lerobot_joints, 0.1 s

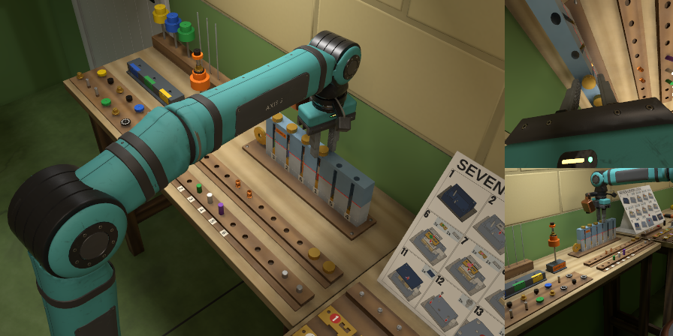R joints 8 3 93 0 84 -71, 684 -86 137, 0 0 -100, -89 45 0, 32. Camera -64 -468 885, 57 44 -70, 60 -80 -1
{"j1.pos": 7.9, "j2.pos": 2.9, "j3.pos": 92.7, "j4.pos": -0.1, "j5.pos": 84.0, "j6.pos": -71.0, "grip.pos": 29}

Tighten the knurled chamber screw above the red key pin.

{"j1.pos": 7.9, "j2.pos": 2.9, "j3.pos": 92.6, "j4.pos": 0.1, "j5.pos": 84.1, "j6.pos": -103.4, "grip.pos": 35}
